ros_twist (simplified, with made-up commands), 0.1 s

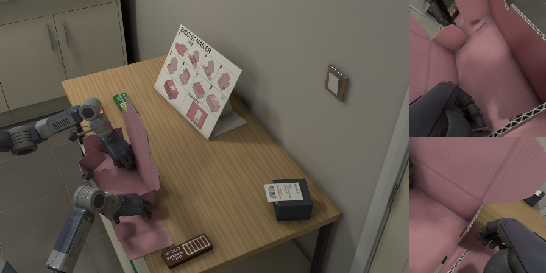R 547 -152 866, 4 19 -98, 100 6 5, 73, tips 15 3 124, 21 91 125, 4 91 126, -13 91 122, -27 91 109. L 598 116 835, 19 18 -97, -23 96 13, 13, tips 14 -27 126, 20 -39 112, 4 -70 123, -12 -73 122, -27 -74 109. Base. Camera 299 -1198 2092, 33 68 -65, 90 -44 0

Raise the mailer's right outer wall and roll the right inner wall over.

right_twist: {linear: {x: -0.168, y: -0.156, z: 0.050}, angular: {x: -0.44, y: -0.55, z: 0.94}}
right_gripper: {position: 0.089}
right_thumb: {thumb_x: 0.000, thumb_y: 0.000, thumb_z: 0.000}
right_index: {index_x: 0.000, index_y: 0.000, index_z: 0.000}
right_middle: {middle_x: 0.000, middle_y: 0.000, middle_z: 0.000}
right_ring: {ring_x: 0.000, ring_y: 0.000, ring_z: 0.000}
right_little: {little_x: 0.002, little_y: 0.025, little_z: -0.009}
left_twist: {linear: {x: 0.000, y: 0.000, z: 0.000}, angular: {x: 0.00, y: 0.00, z: 0.00}}
left_gripper: {position: 0.000}
left_thumb: {thumb_x: 0.000, thumb_y: 0.000, thumb_z: 0.000}
left_index: {index_x: 0.000, index_y: 0.000, index_z: 0.000}
left_middle: {middle_x: 0.000, middle_y: 0.000, middle_z: 0.000}
left_ring: {ring_x: 0.000, ring_y: 0.000, ring_z: 0.000}
left_little: {little_x: 0.000, little_y: 0.000, little_z: 0.000}
cmd_vel: {linear: {x: 0.000, y: 0.000}, angular: {z: 0.00}}
